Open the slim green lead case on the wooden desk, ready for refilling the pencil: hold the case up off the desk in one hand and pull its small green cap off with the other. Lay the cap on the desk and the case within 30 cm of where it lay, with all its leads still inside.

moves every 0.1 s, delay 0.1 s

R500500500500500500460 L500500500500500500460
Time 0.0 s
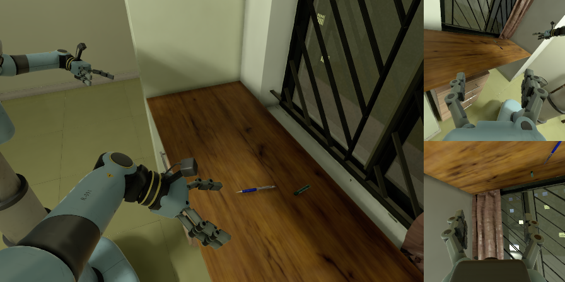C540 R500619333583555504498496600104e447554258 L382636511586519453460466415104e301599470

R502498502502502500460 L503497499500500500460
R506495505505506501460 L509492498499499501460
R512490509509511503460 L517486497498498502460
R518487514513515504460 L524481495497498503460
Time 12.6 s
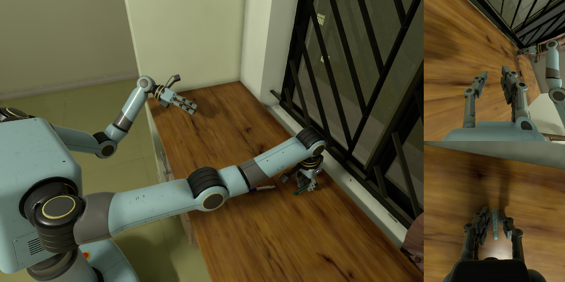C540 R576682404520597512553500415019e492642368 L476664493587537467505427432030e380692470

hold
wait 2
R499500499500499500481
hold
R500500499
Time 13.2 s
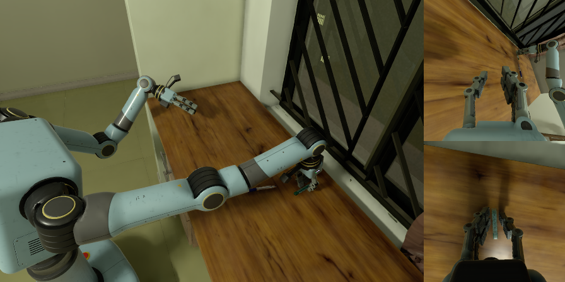C540 R576682404520597512553500415019e492642368 L476664493587537467505427432030e380692470

hold
hold
hold
hold
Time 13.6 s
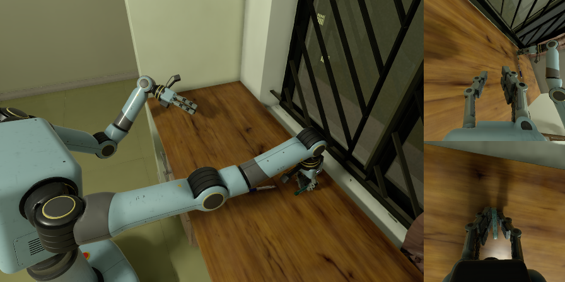C540 R576682404520597512553500415010e492641367 L476664493587537467505427432030e380692470

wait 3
R498491503500501501500 L502497499
R495482506501503501500 L505494498499499501500
R489474515504508504500 L509491498
R482476522507514508500 L512489497498499502500
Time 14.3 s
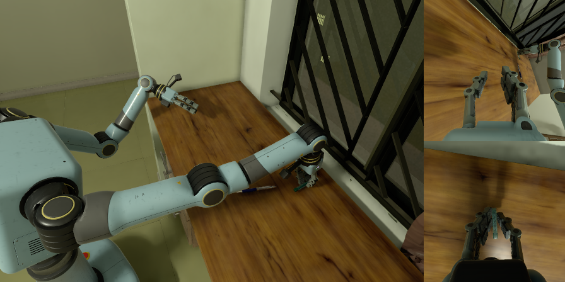C540 R576679405519597512552501414010e492638368 L477663493587537467506427432030e381692470

R477479530509519511500 L515488497498498502500
R474482535510521511500 L515487496498498502500
R472486539510520511500 L516487496497498502500
R471487541510519511500 L517488496497498503500
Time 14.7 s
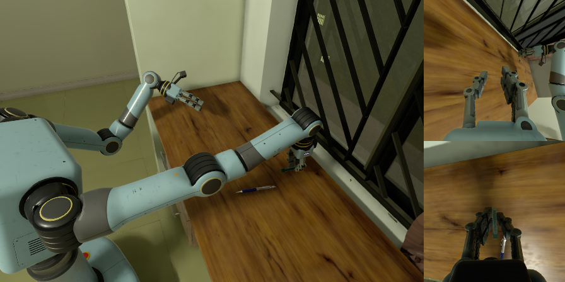C540 R566670418510597521526517405010e491633372 L484658492587539468510425435030e387687469

R469489542509518511500 L517489496497498503500
R468491544509518510500 L517490495498498502500
R467492545509518509500 L518491496498497502500
R467493546508517509500 L519493495498497502500
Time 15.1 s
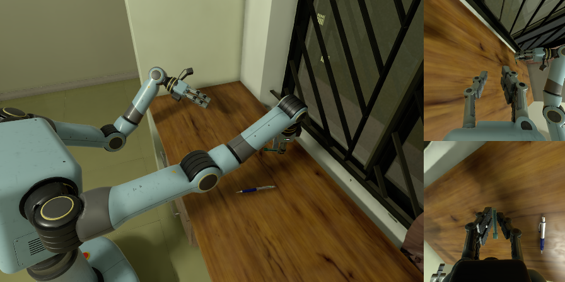C540 R554666435503595530498531405010e488636379 L491654490586541469514423438030e393681468

R467493546508516510500 L519495494498498503500
R467494547508516509500 L518497494497498503500
R466494547508516509500 L518499494
R466495548508515508500 L518501494498498501500
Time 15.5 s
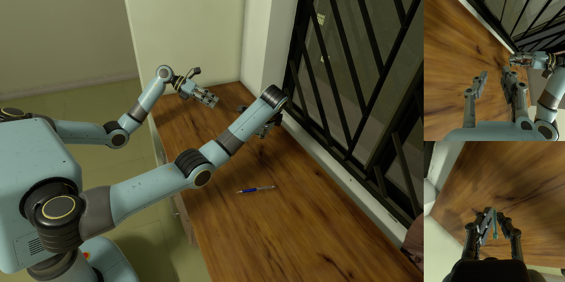C540 R541664453500592540472538412010e483642386 L499652488585543470519421442030e398675466

R468495546507513507500 L517503494
R470496542506510506500 L516503495
R476496534504507504500 L512504495
R481497525502504502500 L509504496
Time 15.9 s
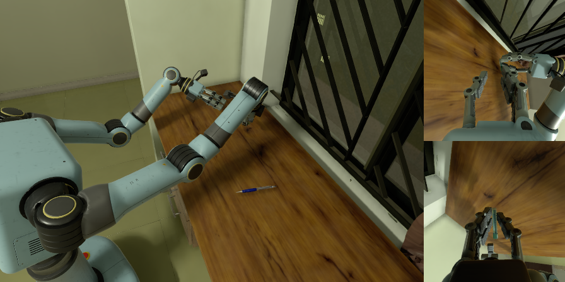C540 R528662471499588547454542422010e476644394 L506654486585543470520420443030e401671464

R489498515 L505502498
R493499508 L503500499
R498499503
hold
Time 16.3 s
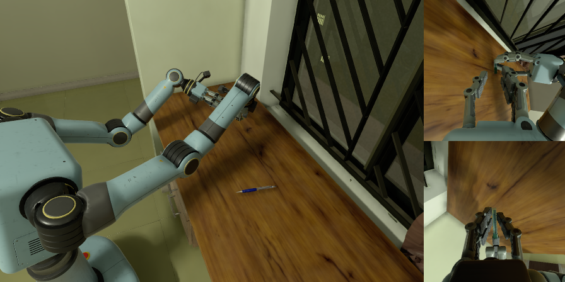C540 R524662477500588548452542423010e473643398 L508655485585543470520421443030e402670463

hold
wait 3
R499499499
R499498499
hold
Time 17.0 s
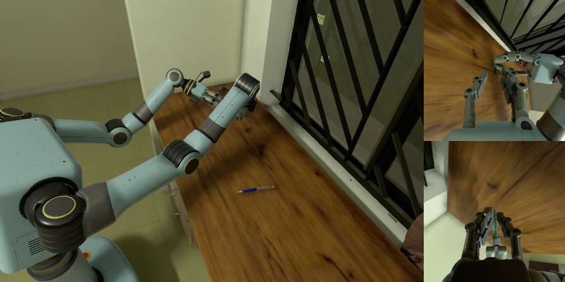C540 R524662477500588548452542423010e473643398 L508655485585543470520421443030e402670463

hold
hold
L502499499500500501488
L504499499
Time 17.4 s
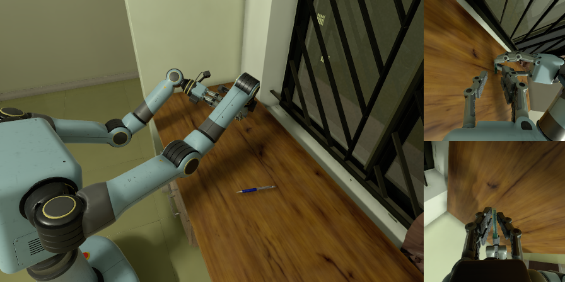C540 R524661477500588548452542423010e473643398 L508655485585543470520421443030e402670463

L507499499500500500500
L508501499
L508501498
L507502498
